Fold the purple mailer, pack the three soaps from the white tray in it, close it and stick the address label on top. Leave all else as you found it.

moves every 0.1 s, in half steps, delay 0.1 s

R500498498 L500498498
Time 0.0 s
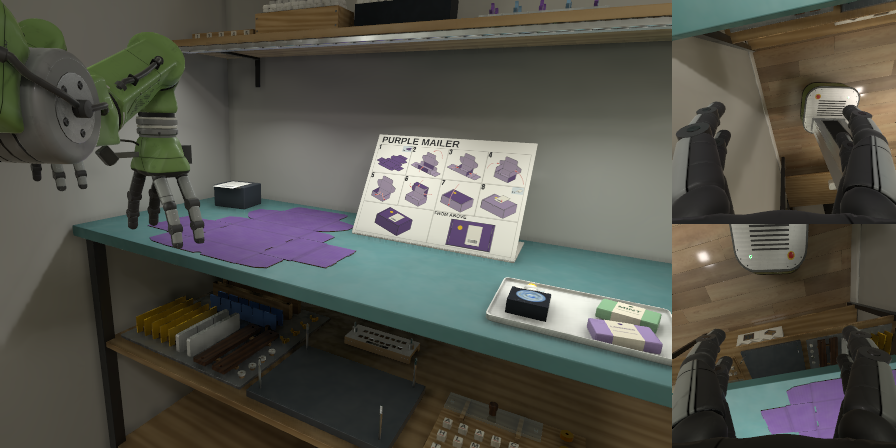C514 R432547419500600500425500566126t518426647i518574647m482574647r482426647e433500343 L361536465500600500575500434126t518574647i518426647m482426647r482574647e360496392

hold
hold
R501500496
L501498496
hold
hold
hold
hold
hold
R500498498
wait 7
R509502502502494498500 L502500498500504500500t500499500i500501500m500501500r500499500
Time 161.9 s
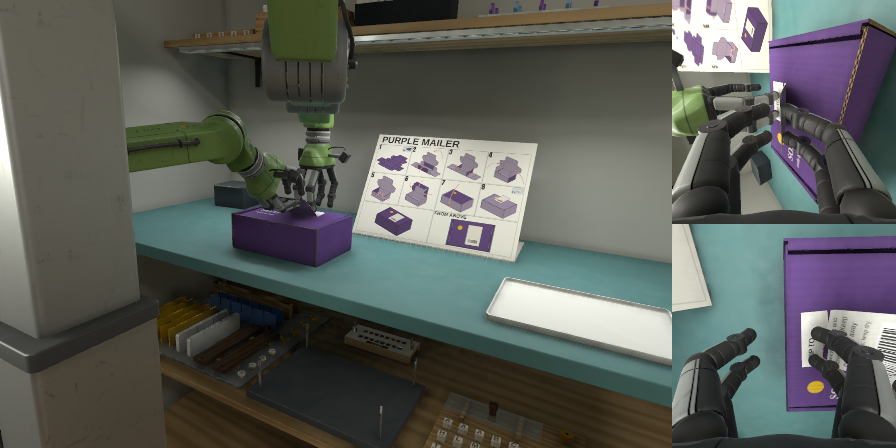C514 R490554510500600499450499414060t518462647i518538646m482538647r482462647e491487434 L477547484541557571472582450013t519503646i518475646m482476647r482505645e384512401

hold
Lm500497500
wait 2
Ri500498501
hold
L502498499
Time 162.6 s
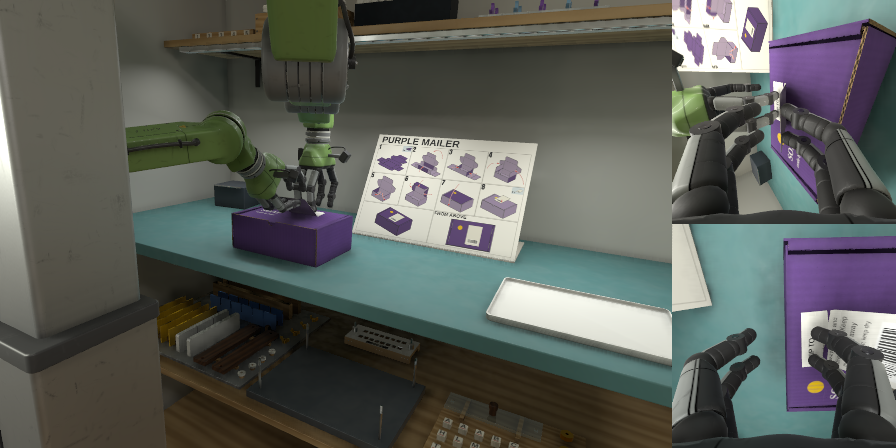C514 R490554510500600499450499414060t518462647i518538647m482538647r482462647e491487434 L477547484541557571472582450021t519503646i518466647m482468648r482505645e384512401

hold
R503506496
hold
Rm500501500
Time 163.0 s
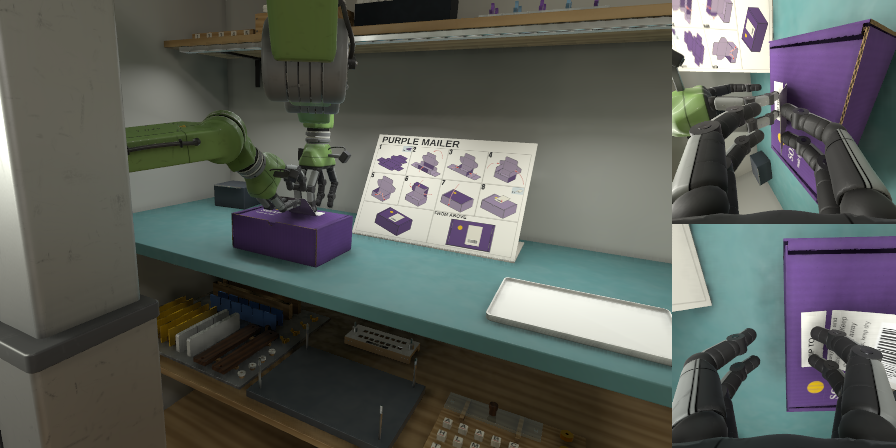C514 R490554510500600499450499414060t518462647i518538647m482538647r482462647e491487434 L477546484541557571472582450021t519503646i518466647m482468648r482505645e384512401

L501500497498500501500
L499500494493500504500
L496498489486500508500t500501500e508498502
L494492485479500512500t500501500i500498500m500498500r500501500e519500506
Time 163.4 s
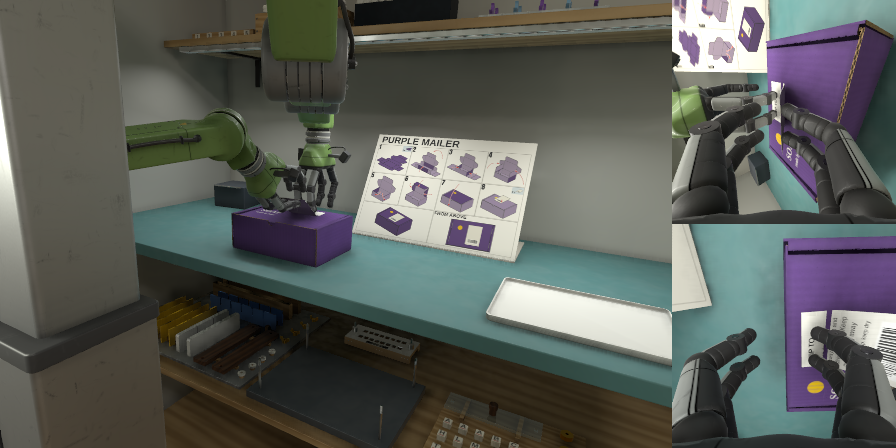C514 R490554510500600499450499414060t518462647i518538647m482538647r482462647e491487434 L477547483540561569470579447022t519504646i518466647m482468648r482505646e385512401

L492488482474500514500t500501499i500497500m500497500r500502499e526502511
Ri500495500 L492484482474502514500t500502499i500496500m500496500r500502499e530502513
Ri500492500m500499500 L493484483478502514500t500507499i500494500m500494500r500507499e531504515
Ri500490500 L494482485482500512500t500520499i500490500m500491499r500520499e529504516
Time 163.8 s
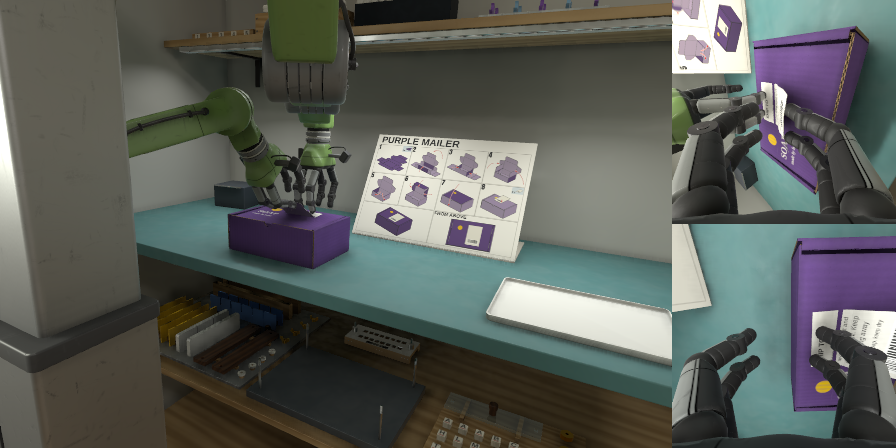C514 R490554510500600499450499414066t518462647i518544647m482539647r482462647e491487434 L475546480534575556462566435028t519508647i518464647m482465648r482509646e390512403

Ri500489500 L493482495481500511500t500530499i500486500m500487499r500529499e533498518
L480472534477500513500t500526499i500489500m500491499r500527499e555492529
L466460571475500516500t500510500i500495500m500496499r500520499
R502502499505500497500 L454446578472502520500t500499501i500500499m500502500r500511499
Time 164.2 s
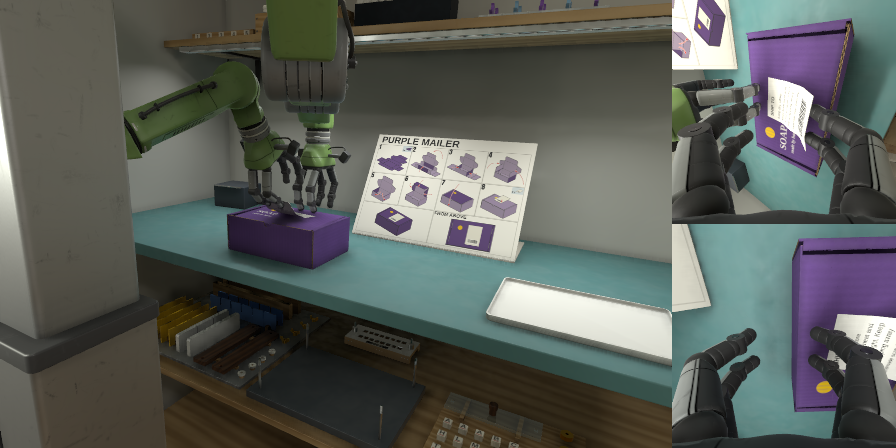C514 R490554510500600499450499414059t518462647i518537647m482537646r482462647e491487434 L471541484526586544457551426070t519537646i518451647m482454647r482536645e398512407

R500500496509500495500i500496500 L442438569470506521500i500504500m500504500r500504501
R492500482510500497500 L433446564478510519500i500510500m500509500e545472573
R484502467 L427462567490516515500t500499500i500512500m500511500e527492565
R477502458504500498500 L424480569499518510500i500512500m500510500e510498552
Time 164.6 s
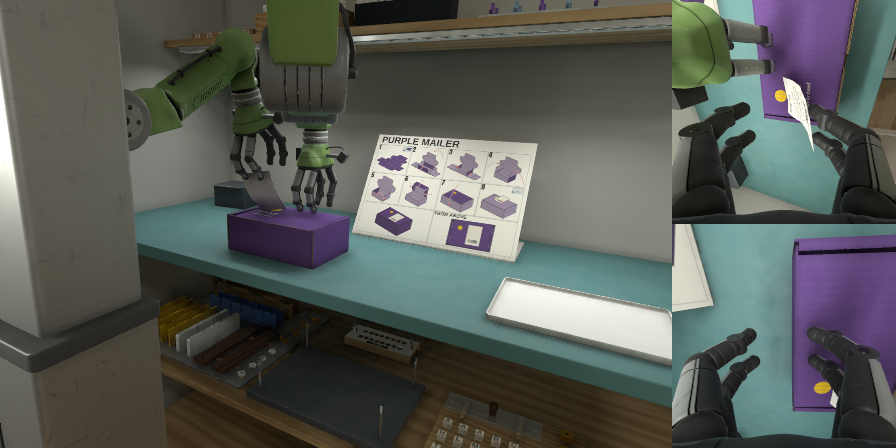C514 R489554508502600504450504414054t518462647i518532646m482536646r482462647e490491429 L458530500516595526446531421062t519534647i518456647m482459647r482543646e411504422

R476502456i500504501m500502501 L419490568504520507500i500505500m500505500
R475502454i500505501 L413494562506520506500i500505500m500503500
R478504455i500506501m500503501 L410496556507520505500t500488498i500515497m500516496r500483498
R477504458i500506501 L407496551507520505500t500478494i500530491m500531490r500467493
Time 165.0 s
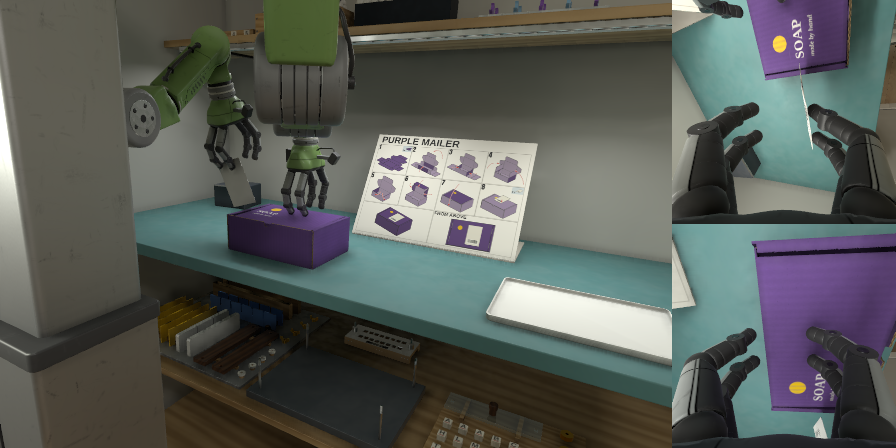C514 R484554499503600505449506414055t518462647i518533647m482536647r482462647e488496420 L439527514516596525434529431052t519533647i518465647m482466647r482542646e411504432

R481504460i500506500m500503500 L410496545506518506500t500477492i500531489m500531488r500466491
R482504462i500506500 L446496525505512504500t500492497i500512496m500511496r500486497
R484500467i500506500m500503500 L482498505t500495501i500504501m500503502r500496501
R494488481i500505500 Lt500517507i500478509m500476510r500520508
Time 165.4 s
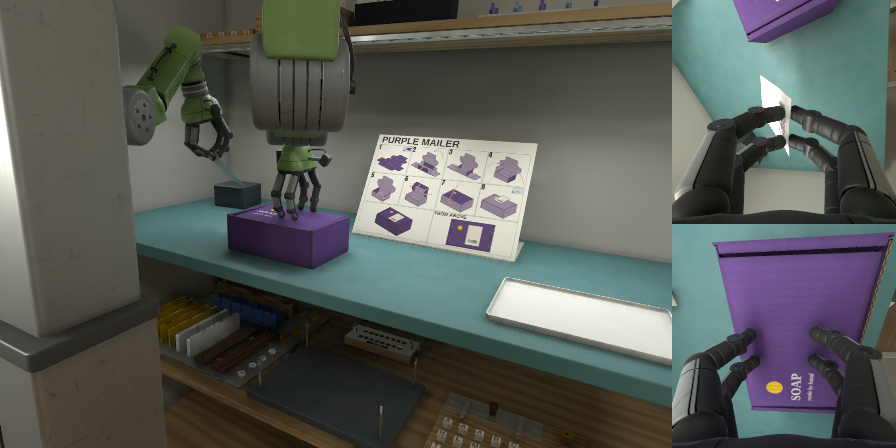C514 R480554492503600505449506414059t518462647i518537646m482537646r482462647e486499413 L424527523516595526425529440004t519512640i518493639m482494638r482512640e407503438

R508474498i500504500 Lt500521505i500475507m500474507r500528507
R521474518i500499500m500499500 Lt500519503r500529504
R530486534i500498500 Li500489501m500488501r500521501
R531492540i500497500
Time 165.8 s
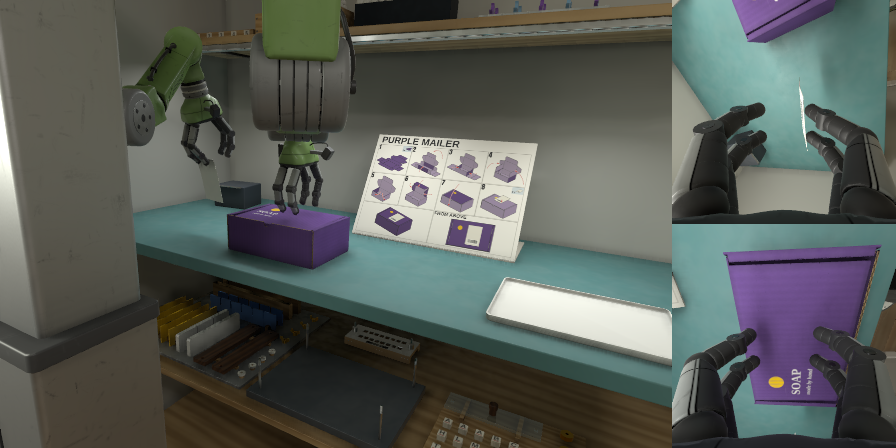C514 R482550494503600505449505414063t518462647i518540647m482539647r482462647e487498413 L424527522516595527425529440047t519532646i518469646m482470646r482539648e407504438

R535494542 Lr500505499
R545498553 Lr500499500
R552504561 Lr500495500
R537516542 Lr500493500
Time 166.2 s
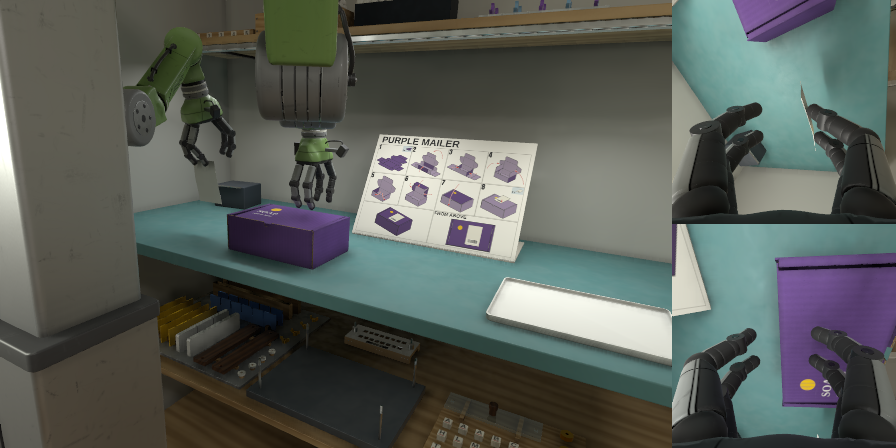C514 R491550505502600504450505414061t518462647i518538647m482538647r482462647e490493423 L424527523516595527425529440049t519533646i518468647m482467647r482545647e407504438

R517526514 Lr500492499
R497518486 Lr500492499
R482504467 Lr500493499
R474504453 Lr500494500
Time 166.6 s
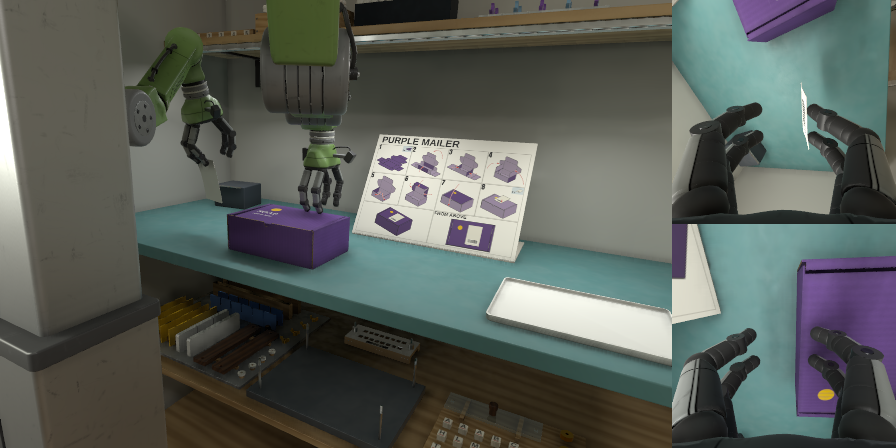C514 R493553508502600504450505414059t518462647i518537646m482537646r482462647e492492428 L424527523516595527425529440049t519533646i518468647m482467647r482536647e407504438

R470504446
R469504444 Lr500497500
R469504444
R471504443i500502501m500502501
